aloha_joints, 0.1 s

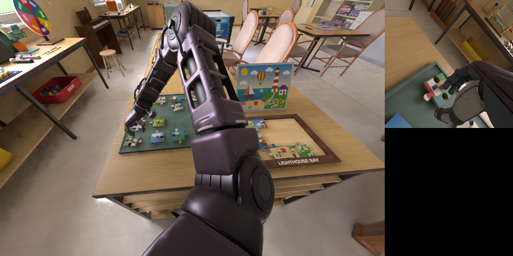R joints -47 140 2 98 22 23 79, 492 -273 65, -1 -1 -100, 66 75 -2, 31, tips 12 17 105, 20 61 105, 5 61 105, -8 34 55, -18 33 50. Torso joints 590. Base. Head -60 48. Camera 91 -70 510, 33 -58 -74, -87 -50 0
[-0.828, 2.435, 0.027, 1.711, 0.377, 0.400, 1.381, 0.39, 0.012, 0.017, 0.105, 0.020, 0.061, 0.105, 0.005, 0.061, 0.105, -0.008, 0.034, 0.055, -0.018, 0.033, 0.050, 0.590, 0.000, 0.000, 0.000, -1.047, 0.836]

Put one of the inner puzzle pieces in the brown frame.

[-0.973, 2.470, 0.192, 1.517, 0.214, 0.595, 1.391, 0.39, 0.012, 0.017, 0.105, 0.020, 0.061, 0.105, 0.005, 0.061, 0.106, -0.008, 0.034, 0.055, -0.018, 0.033, 0.050, 0.590, 0.000, 0.000, 0.000, -1.047, 0.836]
